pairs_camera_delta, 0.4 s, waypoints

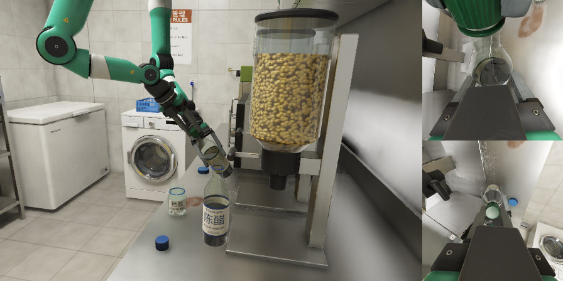R -60 -34 916, 53 68 50, -84 33 44, 30. L 14 66 974, 47 81 -34, -83 54 13, 65. Base. Camera 431, 3 -96 -27

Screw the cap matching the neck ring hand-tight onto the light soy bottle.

R: position x=+4 y=+0 z=+2 rotation rx=+1.2 ry=+1.1 rz=+0.1 grip=+12 | L: position x=+5 y=-3 z=+3 rotation rx=-0.6 ry=-0.8 rz=-1.7 grip=-10 | base forward=-1 left=-1 turn_left=+0.0
